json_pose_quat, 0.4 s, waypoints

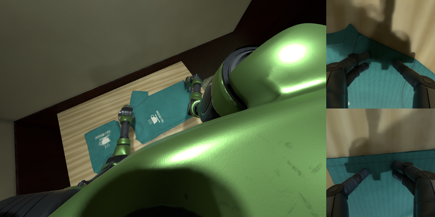R 460 -550 19, -1 0 -100, -100 6 1, 45, tips 0 -32 145, 12 31 147, -12 30 147. L 496 53 24, -1 0 -100, 100 -7 -1, 45, tips 0 32 145, 12 -30 147, -12 -30 147. Base. Camera 81 -31 975, 31 -19 -93, -52 -85 0
{"right": {"position": [0.460, -0.550, 0.019], "rotation": [0.004, 0.685, -0.728, -0.002], "gripper": 0.045, "thumb": [0.000, -0.032, 0.145], "index": [0.012, 0.031, 0.147], "middle": [-0.012, 0.030, 0.147]}, "left": {"position": [0.496, 0.053, 0.024], "rotation": [0.003, -0.730, -0.683, 0.004], "gripper": 0.045, "thumb": [0.000, 0.032, 0.145], "index": [0.012, -0.030, 0.147], "middle": [-0.012, -0.030, 0.147]}, "base": [0.000, 0.000, 0.000]}

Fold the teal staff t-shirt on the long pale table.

{"right": {"position": [0.459, -0.549, 0.015], "index": [0.012, 0.030, 0.147], "middle": [-0.012, 0.031, 0.147]}, "left": {"position": [0.495, 0.054, 0.021], "index": [0.012, -0.031, 0.147], "middle": [-0.012, -0.031, 0.147]}}
